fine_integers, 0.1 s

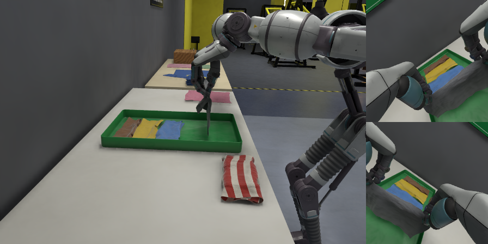R 638 250 215, 0 0 -100, 100 5 0, 0, tips 22 48 154, 29 66 155, 6 61 155. L 639 451 216, 0 0 -100, -100 3 0, 0, tips 22 -46 153, 30 -64 155, 6 -61 154. Base. Camera 637 1586 465, 7 -95 -32, -100 -8 2
63829,25005,21466,21644,22719,-49,0,2190,4785,15423,2915,6586,15517,616,6103,15457,63866,45094,21575,21856,-22503,10,0,2166,-4622,15323,3014,-6370,15510,641,-6126,15385,0,0,0

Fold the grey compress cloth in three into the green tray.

63830,24945,21469,21642,22721,-52,0,2298,6996,14643,2877,5166,14940,665,5470,15111,63856,45100,21594,21852,-22510,7,39,2343,-6434,14676,2904,-4989,14939,659,-5656,15118,3,-5,-1
